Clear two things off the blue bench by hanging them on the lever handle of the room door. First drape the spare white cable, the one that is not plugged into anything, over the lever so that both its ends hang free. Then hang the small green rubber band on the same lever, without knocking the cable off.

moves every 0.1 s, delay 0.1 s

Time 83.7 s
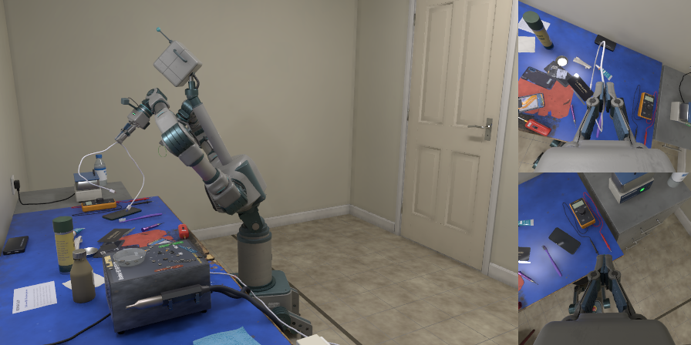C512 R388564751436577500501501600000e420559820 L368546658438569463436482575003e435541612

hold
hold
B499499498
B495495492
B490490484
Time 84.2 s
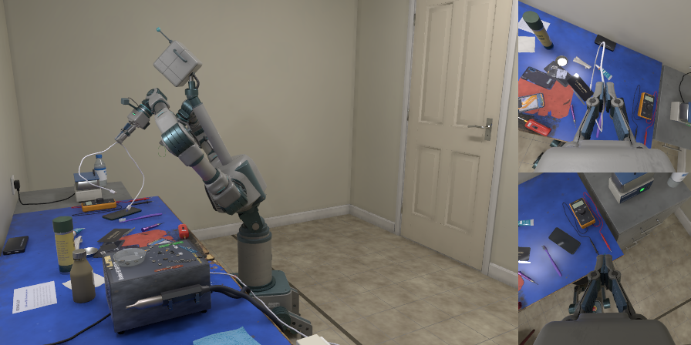C512 R388564751436577501501500600000e421559821 L368546658438569464436482575003e435541613

B484485476
B479481468
B474476460
B470473452
B465470446
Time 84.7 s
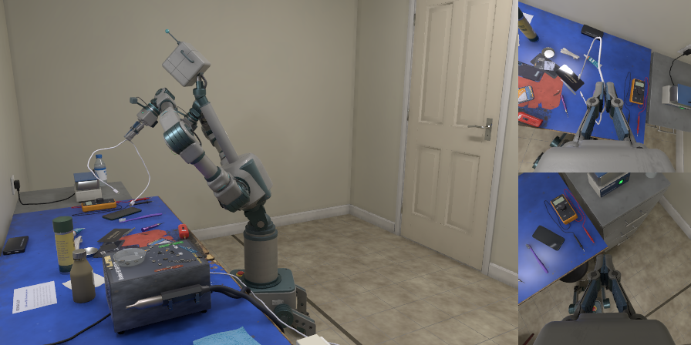C512 R401563772436577507512500599000e442559838 L372546681434569471444481581003e434540630

B461467441
B458464436
B454461430
B451459426
B450457423
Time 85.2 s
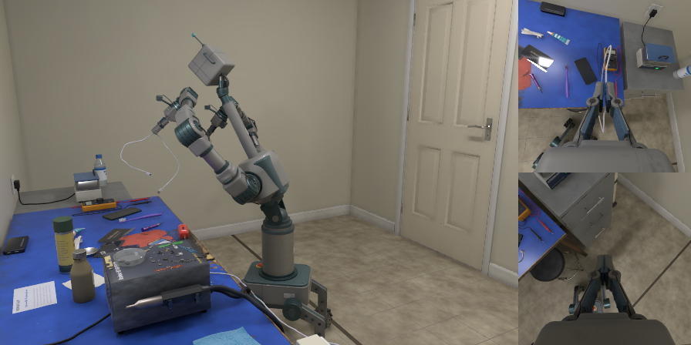C512 R439564813440577522535500594000e494559868 L389546732429569487465482592003e438541667

B448456420
B447456419
B446456419
B446455419
B447455420
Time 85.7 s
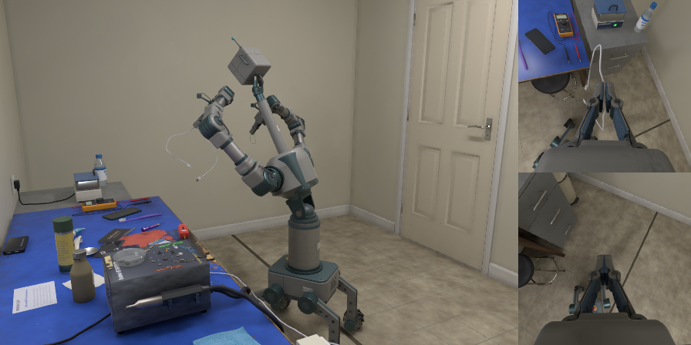C512 R502564852449577539561501579000e570559887 L429546790428569508494482598003e456541712

B449457422
B450458424
B452460427
B455462432
B459465437
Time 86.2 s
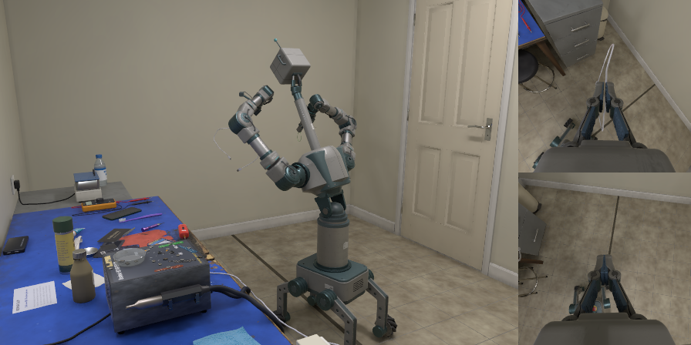C512 R571564869463577552582501557000e646558883 L484546831434569529523482596003e485541749

B463468443
B467471449
B471474455
B476478462
B481483470
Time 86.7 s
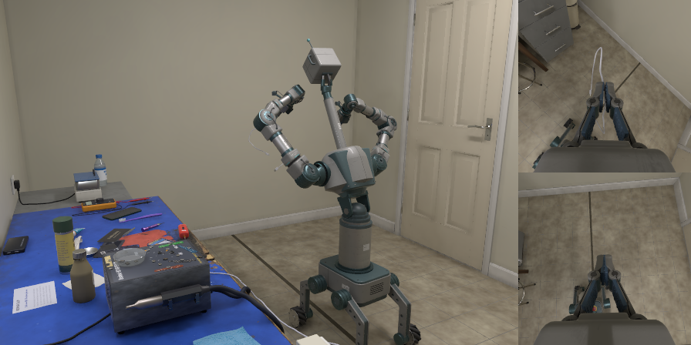C512 R622564868474577559592501539000e697558866 L528546850442569542543482589003e513541769

B486487478
B492492486
B497497494
B502498496
B507494490
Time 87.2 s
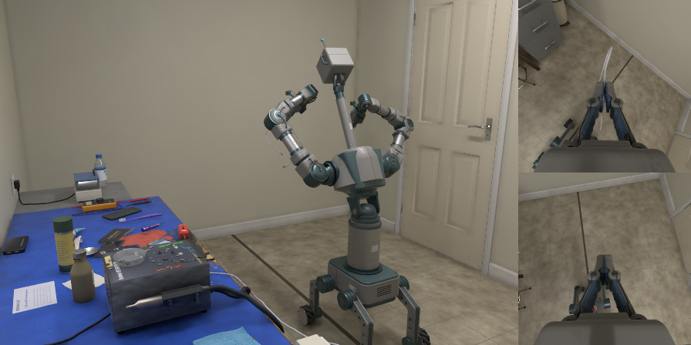C512 R640564866479577561595501532000e714558858 L545546854445569547549482585003e523541775

B512489482
B516484474
B521479466
B525475459
B530472452
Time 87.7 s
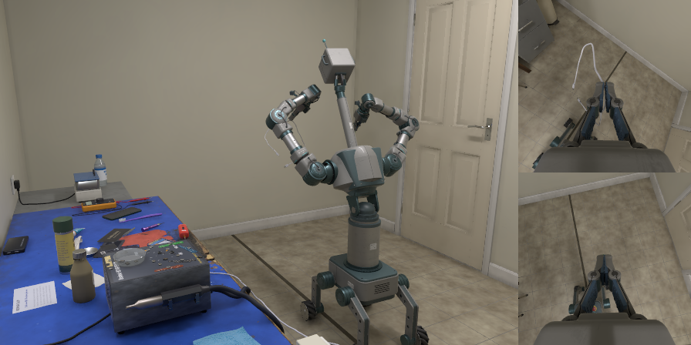C512 R651563874485577562597500524000e727559860 L555546870449569551556481581003e529541794

B533469445
B536465439
B539462435
B542458430
B543456426
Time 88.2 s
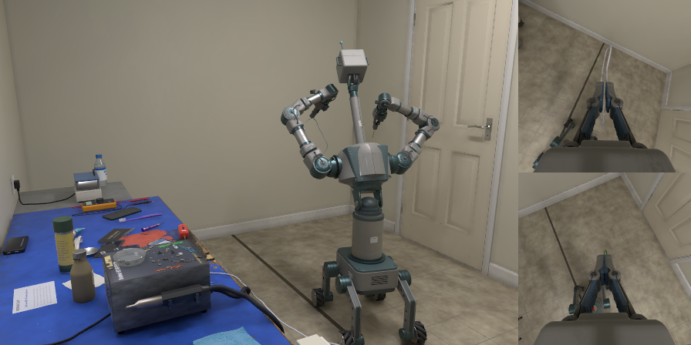C512 R687563892498577564600500502000e759559862 L593546909461569561572481567003e552541840

B545453423
B547452421
B548451419
B547451418
B547451418
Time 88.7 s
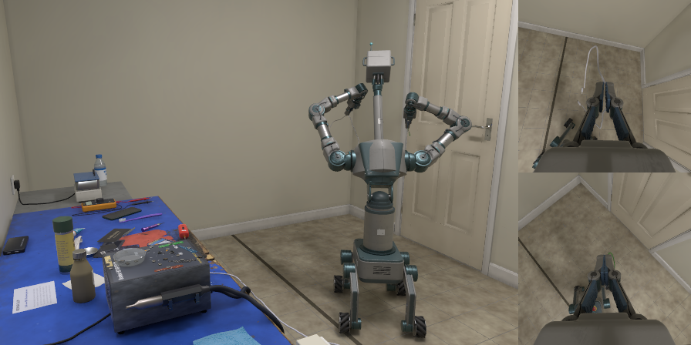C512 R743564904517577562596500473000e802559853 L658546947481569569589482543002e597540894

B547452420
B547452421
B545454423
B543456427
B540459431
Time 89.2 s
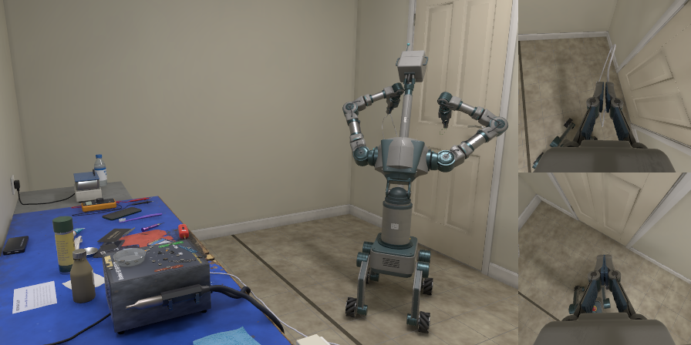C512 R800564897535577554584500445000e841559832 L732546965503569572597482514002e658541932

B537462436
B535466441
B532469448
B528473454
B524477461
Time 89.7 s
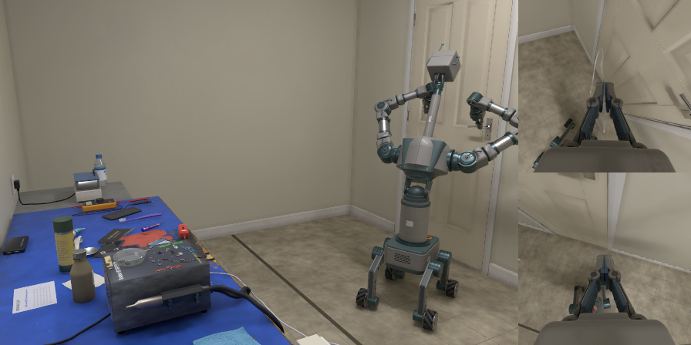C512 R842564880546577544568501427000e866559808 L792546961520569569598482490002e712541948

B519482468
B514486476
B510491483
B505496492
hold
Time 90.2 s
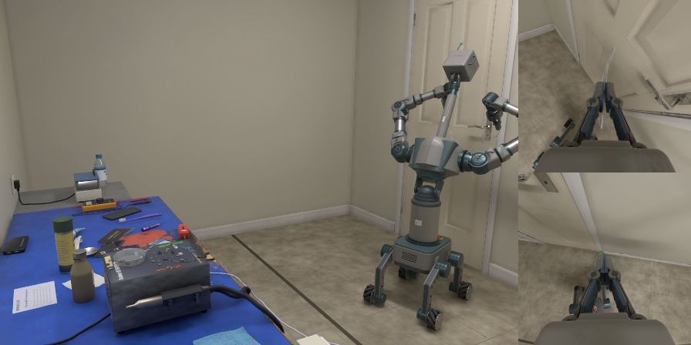C512 R860564868551577539559501420000e875558794 L820546955527569567596482479002e738541951

hold
hold
hold
hold
hold
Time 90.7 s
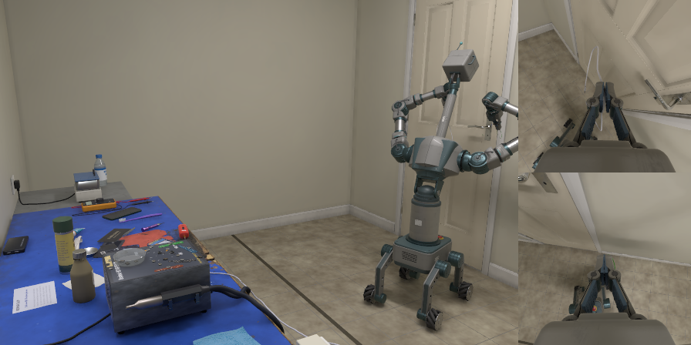C512 R860563869551577538559500419000e875559794 L820546956528569566596481479002e738541951

hold
hold
hold
hold
hold
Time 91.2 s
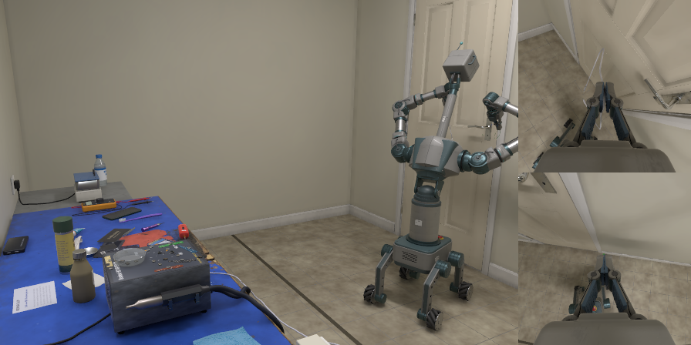C512 R860564869551577538559501419000e876559794 L820546955528569567596482479002e739541951

hold
hold
hold
hold
hold
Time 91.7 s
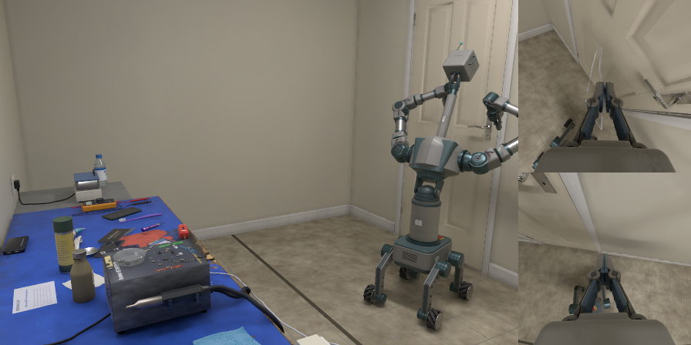C512 R860564869551577538559501419000e876559794 L820546955528569567596482479002e739541951

hold
hold
hold
hold
hold
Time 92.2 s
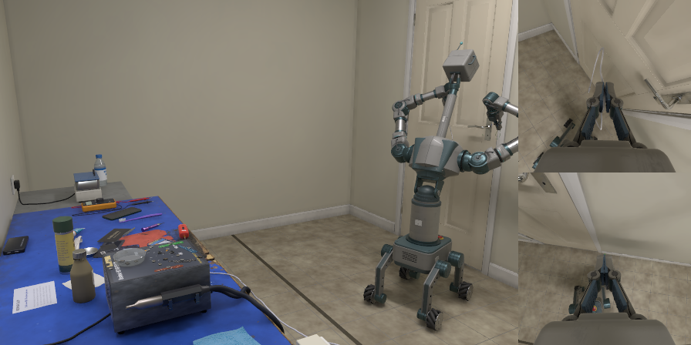C512 R860564869551577538559501419000e876559794 L820546955528569567596482479002e739541951

hold
hold
hold
hold
hold
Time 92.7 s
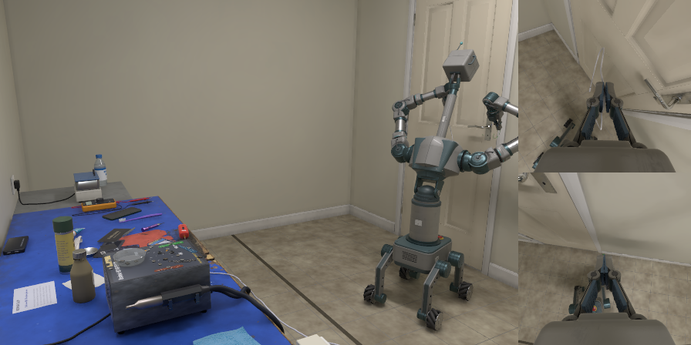C512 R860564869551577538559501419000e876559794 L820546955528569567596482479002e739541951

hold
hold
hold
hold
hold
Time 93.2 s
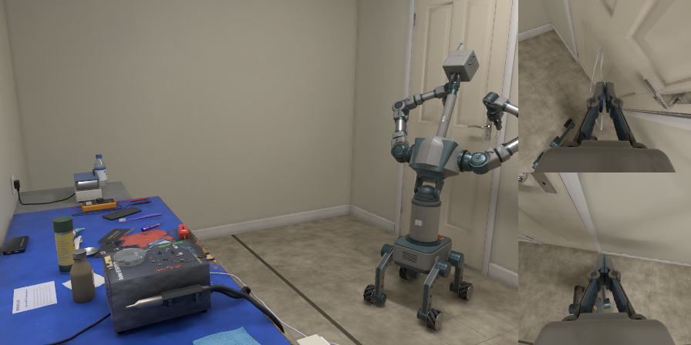C512 R860564869551577538559501419000e876559794 L820546955528569567596482479002e739541951

hold
hold
hold
hold
hold
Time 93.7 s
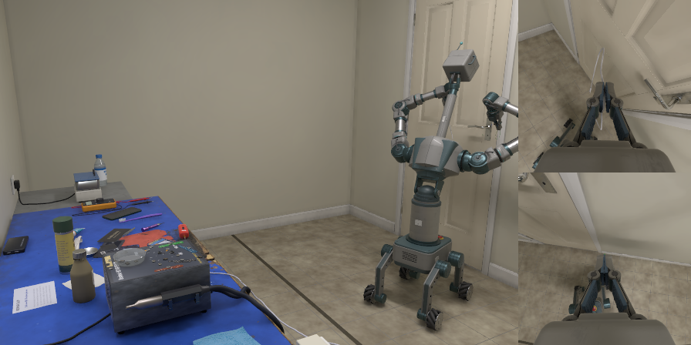C512 R860564869551577538559501419000e876559794 L820546955528569567596482479002e739541951

hold
hold
hold
hold
hold
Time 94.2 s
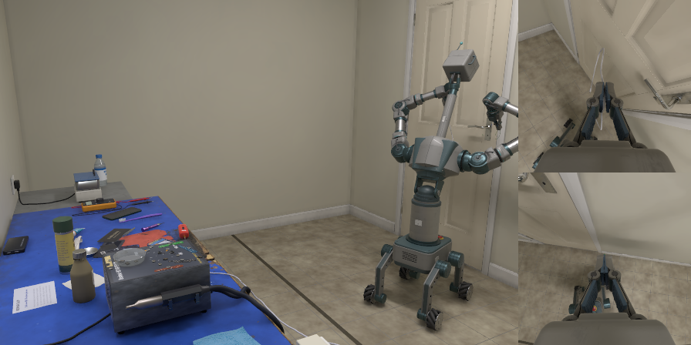C512 R860564869551577538559501419000e876559794 L820546955528569567596482479002e739541951

hold
hold
hold
hold
L504500501
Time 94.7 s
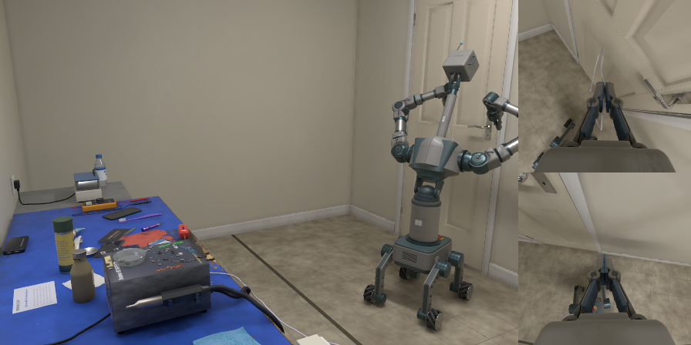C512 R860564869551577538559501419000e876559794 L820546955528569567596482479002e739541951

L511502502
L523505505
L534508507
L542510509
L546511509501501499500
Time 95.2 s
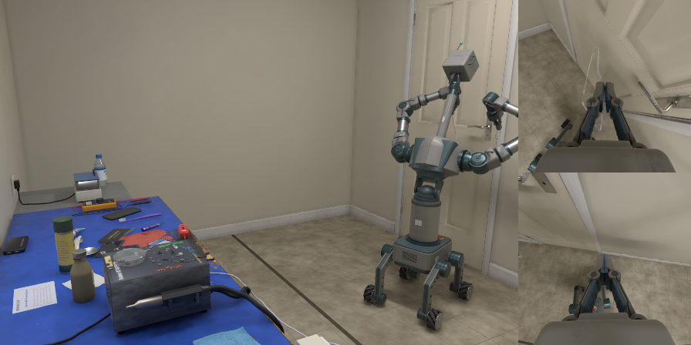C512 R860564869551577538559500419000e876559794 L830549957527570566596482479002e747542950

L546511505
L544510499500502499500
L537509492
L530508485
L525506479
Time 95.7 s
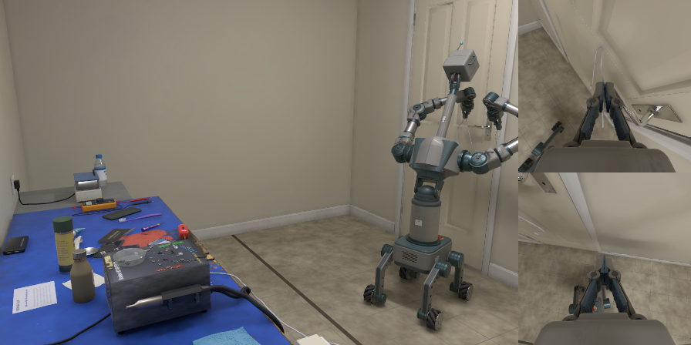C512 R860564869551577538559501419000e876559794 L855556958528570565596482478002e767546943

L522505475501500499500
L519507476
L515509480
L510509486
L506508490
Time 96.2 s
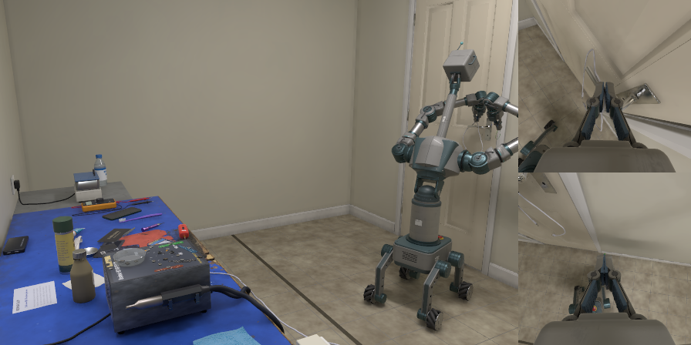C512 R860564868551577538559501419000e876559794 L867560946528569566596482478002e779549932

L503508493
L501507494
L499504497
hold
hold
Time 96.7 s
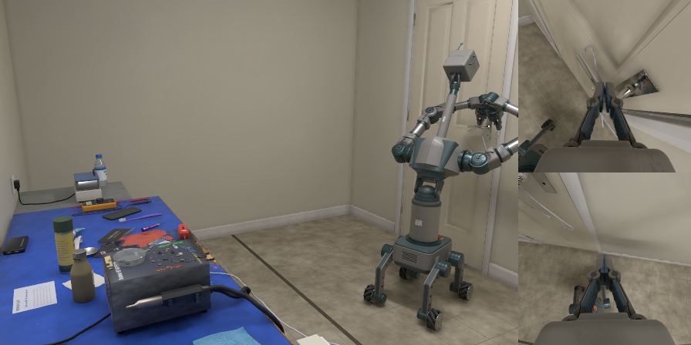C512 R860564869551577538559501419000e876559794 L870565942529569566596481478002e781550931

hold
hold
hold
hold
L499498500
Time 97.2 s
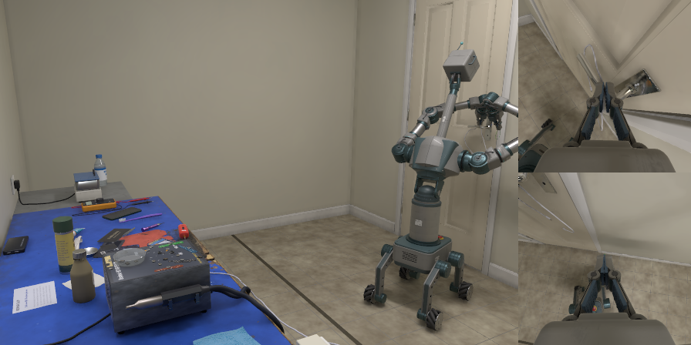C512 R860564869551577538559501419000e876559794 L870565942529570566596481478002e781550931

hold
hold
hold
hold
hold
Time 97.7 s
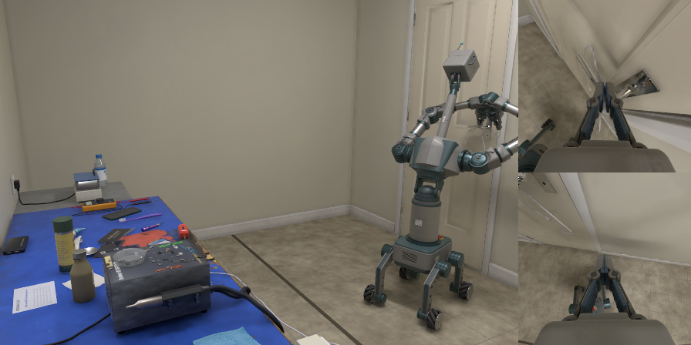C512 R860564869551577538559501419000e876559794 L870565942529570566596481478002e781550931

hold
hold
hold
hold
hold
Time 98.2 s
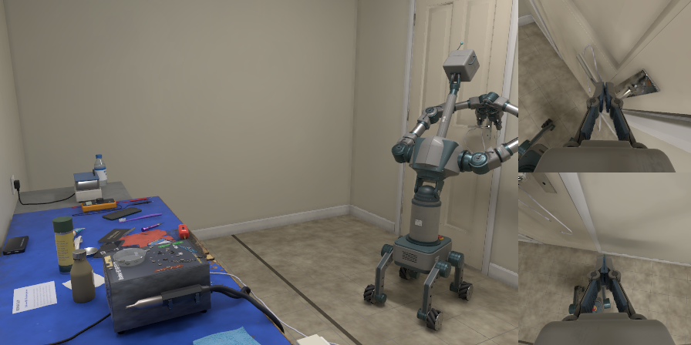C512 R860564869551577538559501419000e876559794 L870565942529570566596481478002e781550931

hold
hold
hold
hold
hold
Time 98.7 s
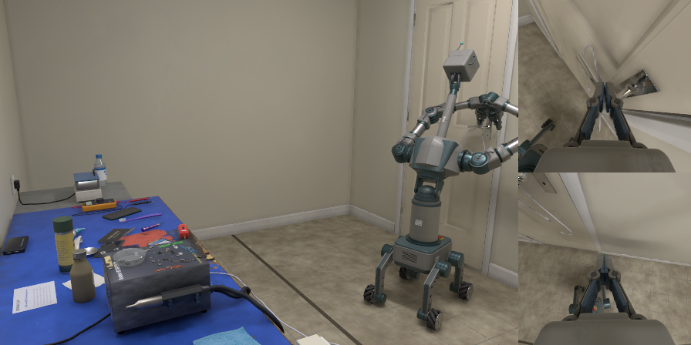C512 R860564869551577538559501419000e876559794 L870565942529570566596481478002e781550931

hold
hold
hold
hold
hold
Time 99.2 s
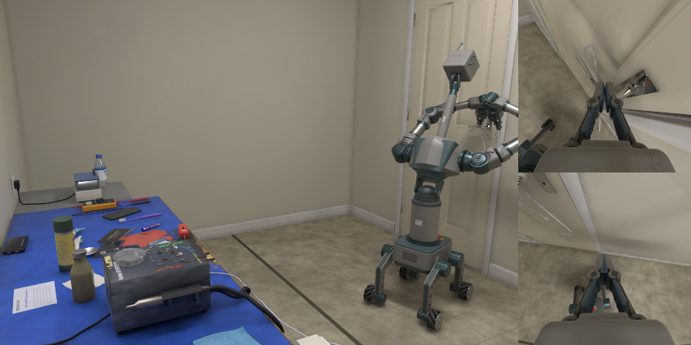C512 R860564869551577538559501419000e876559794 L870565942529570566596481478002e781550931

hold
hold
hold
hold
hold
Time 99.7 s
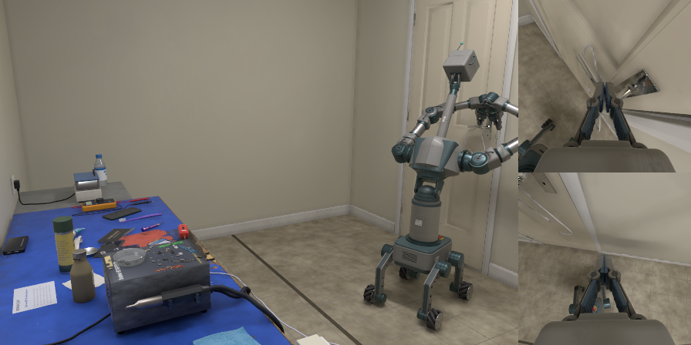C512 R860564869551577538559501419000e876559794 L870565942529570566596481478002e781550931

hold
hold
hold
L498499500500500500521
hold
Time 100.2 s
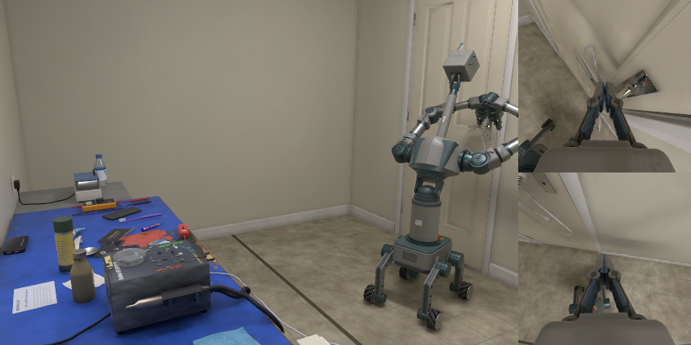C512 R860564869551577538559501419000e876559794 L870565942529570566596481478002e781550931

hold
hold
hold
hold
L498497500
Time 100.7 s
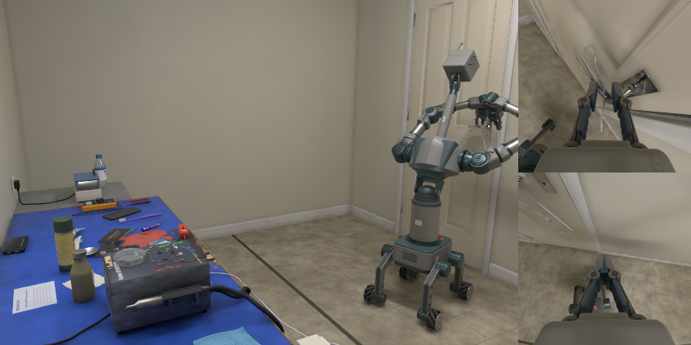C512 R860564869551577538559501419000e876559794 L870565942529570566596482478024e781550931

L496493498
R498498501 L492486496
R496497506 L485476494
R493496514501500499500 L477469495500502500500
R489494527501500498500 L467474502500508499500
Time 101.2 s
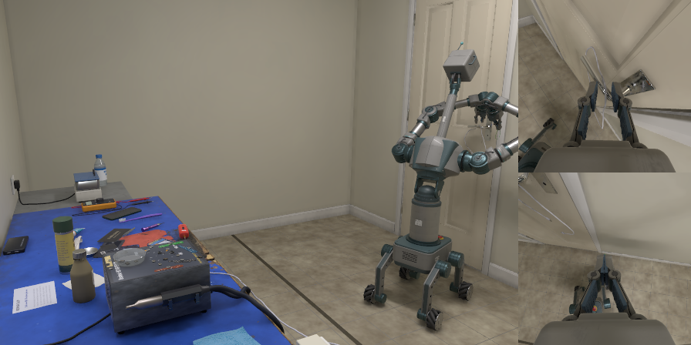C512 R860563870551577538559501419000e875558795 L867559941529570566596482478024e779548930

R486492538501500498500 L459482510501514499500e455489536
R483490547502500497500 L453489517502517500500
R482489550502500497500 L452493520502517500500
R482490550502500497500e485484542 L454496523502517499500e453517545
R483490549503500497500 L457497527503517499500e457526545
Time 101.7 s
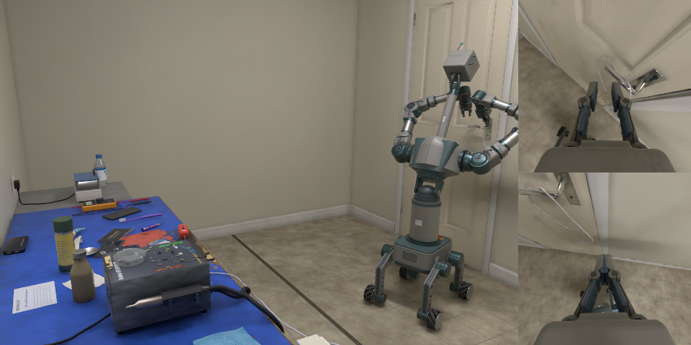C512 R853559891554574540559500419000e871549814 L846550946545567559587481454024e754543948

R483490549503500496500 L462499532504517499500e459531541
R483490549503500496500 L467500536504517499500e463538538
R485491550503500497500 L472503541504517499500
R487493552503500497500 L476504545505516498500
R490496552 L479504546506516497500
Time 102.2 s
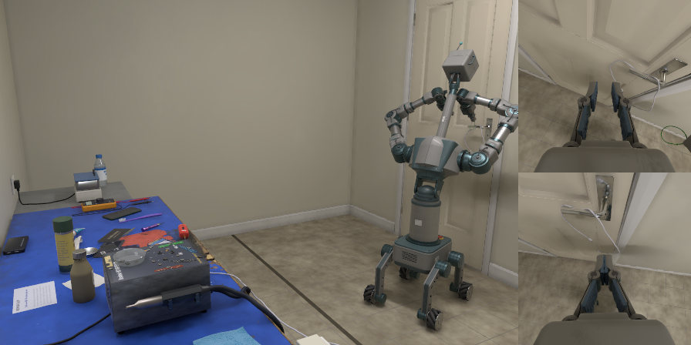C512 R844555918559570541558499419000e859542837 L826550965565561546567484428024e731560969

R492498551502500498500 L480504546506515497500
R496502551 L482504545506515496500
R499504550 L483504545507515496500
R504506549 L482504545508514496500
R509506546 L482504543508514496500
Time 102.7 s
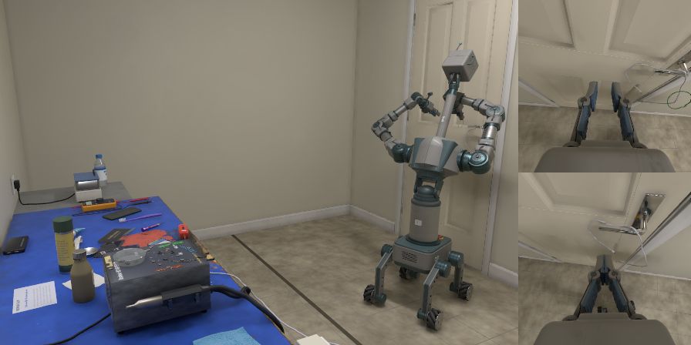C512 R841556948561568542557499418000e845544859 L815553991580551531542489410024e712578977

R516506537 L484504539507513495500e486517502
R521505527 L486502534507511495500
R526505519 L490501523505507497500
R527504513 L494499513503504498500
R522503507 L498498504502502499500
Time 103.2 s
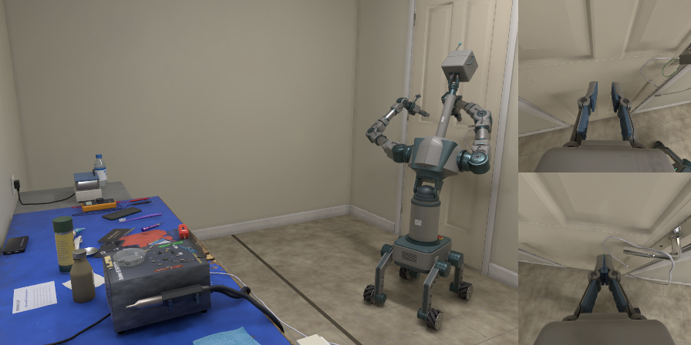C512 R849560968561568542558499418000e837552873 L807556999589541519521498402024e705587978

R516501503 L500498499
R508499500
R503498498
hold
hold
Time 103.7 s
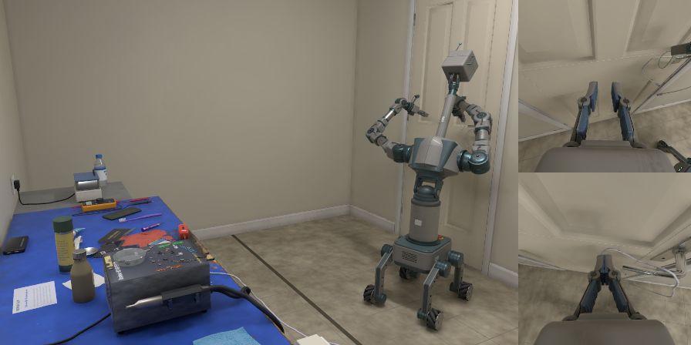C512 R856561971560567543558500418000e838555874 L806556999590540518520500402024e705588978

hold
hold
R500499497 L501497498
R501499495 L502497496
hold
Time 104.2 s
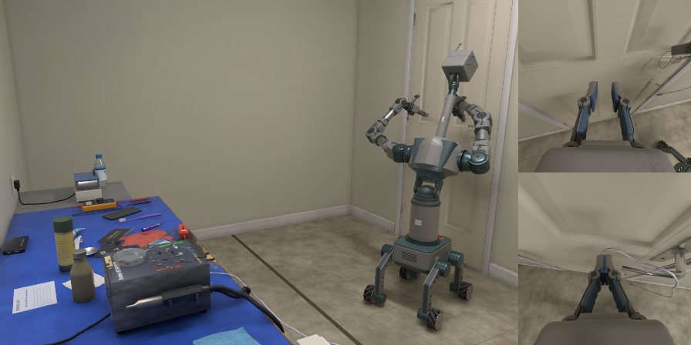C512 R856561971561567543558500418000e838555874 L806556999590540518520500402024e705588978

hold
hold
hold
hold
hold
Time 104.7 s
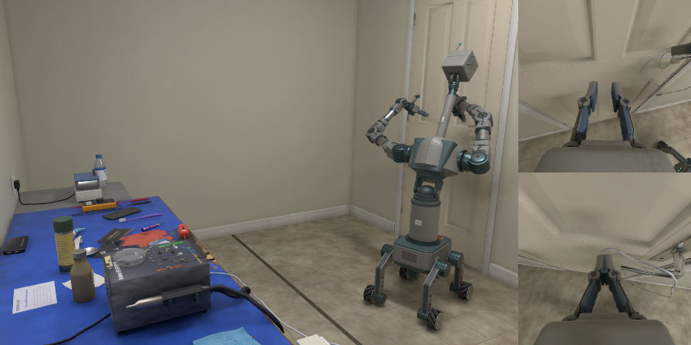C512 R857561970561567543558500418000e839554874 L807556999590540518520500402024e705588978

hold
hold
hold
hold
hold
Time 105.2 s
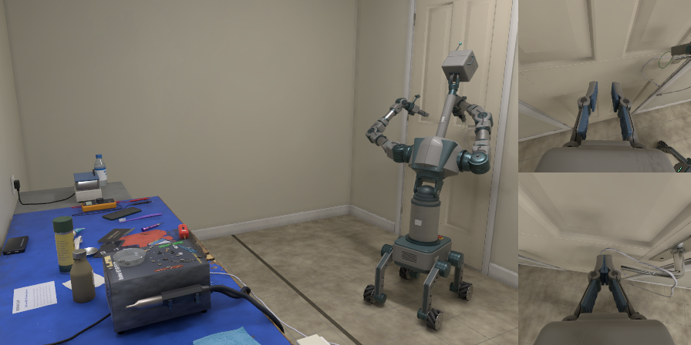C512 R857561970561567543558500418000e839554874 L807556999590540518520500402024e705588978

hold
hold
hold
hold
hold
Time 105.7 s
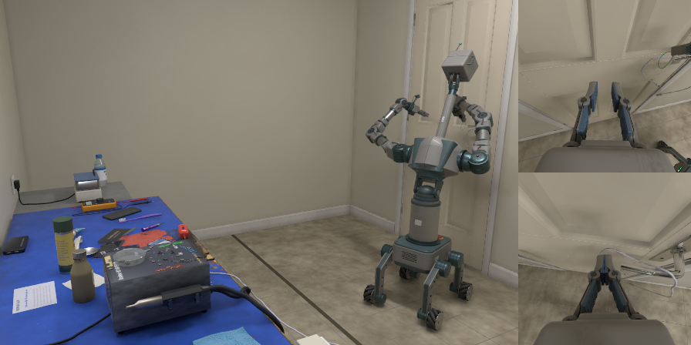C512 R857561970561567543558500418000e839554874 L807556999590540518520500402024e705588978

hold
hold
hold
hold
hold
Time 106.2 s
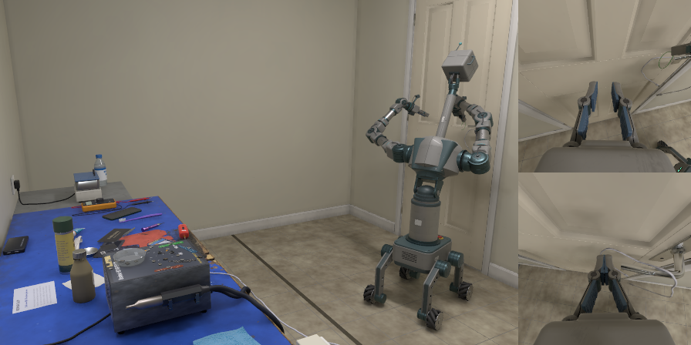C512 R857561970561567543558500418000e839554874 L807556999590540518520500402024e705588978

hold
hold
hold
hold
hold
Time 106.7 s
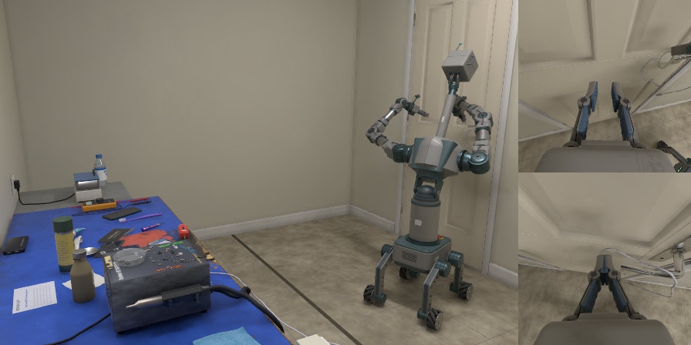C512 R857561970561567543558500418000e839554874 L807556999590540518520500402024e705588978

hold
hold
hold
hold
hold
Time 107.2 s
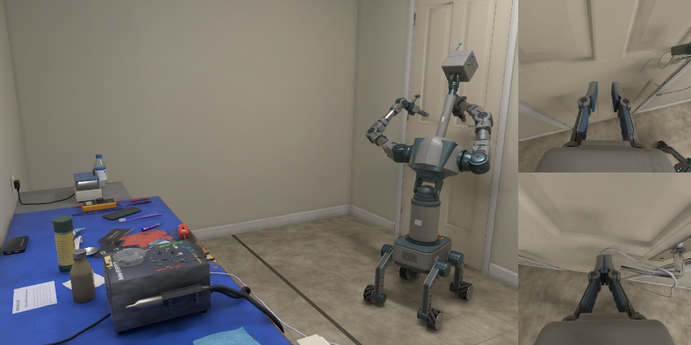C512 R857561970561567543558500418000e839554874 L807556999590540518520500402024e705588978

hold
hold
hold
hold
hold
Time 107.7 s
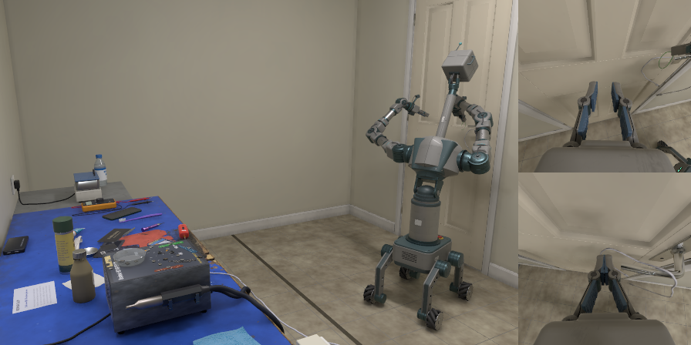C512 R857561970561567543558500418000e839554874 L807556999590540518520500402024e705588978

R502498493
R504498488
R506498485
R507498483
R507499482
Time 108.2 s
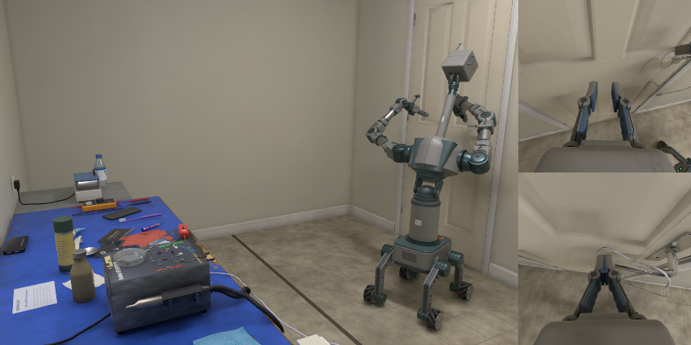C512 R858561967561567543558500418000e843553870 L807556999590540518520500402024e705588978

R507499482
R507500484500500500500
R506501486
R505503489
R504504491
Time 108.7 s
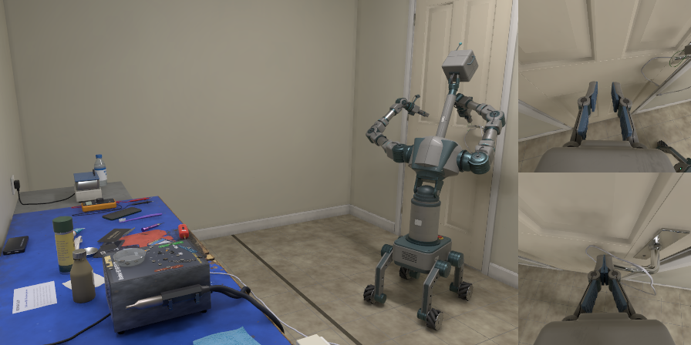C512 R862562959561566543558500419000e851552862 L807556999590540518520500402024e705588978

R504505493
R503504494
hold
hold
R499499498
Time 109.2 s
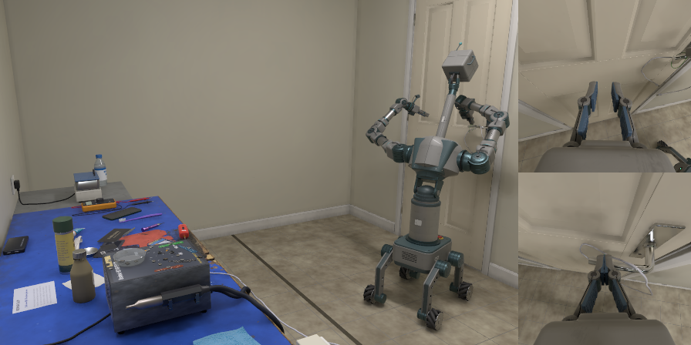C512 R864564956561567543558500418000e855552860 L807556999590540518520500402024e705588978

hold
hold
R500498499500500500520
hold
R500499498
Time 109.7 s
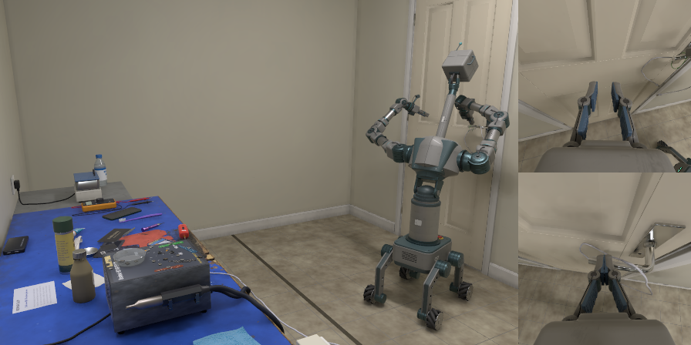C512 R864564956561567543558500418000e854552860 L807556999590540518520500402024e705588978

hold
hold
hold
R500499498
hold
